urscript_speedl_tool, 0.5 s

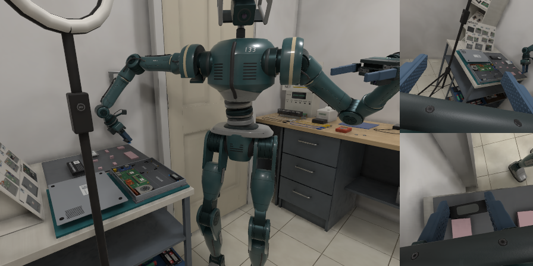R -419 366 1220, 41 82 39, 68 1 -73, 53. L 408 18 627, -98 15 -14, -15 -11 98, 110. Base. Camera 1234, 0 27 96, 100 2 0

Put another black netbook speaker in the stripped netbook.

speedl(in_tool([0.006, 0.112, -0.034, 0.65, 0.01, -0.91]), a=5) # right
rq_move(156) # right
speedl(in_tool([0.000, 0.000, 0.000, 0.00, 0.00, 0.00]), a=5) # left
rq_move(0) # left
set_base([0.000, 0.000, 0.000])
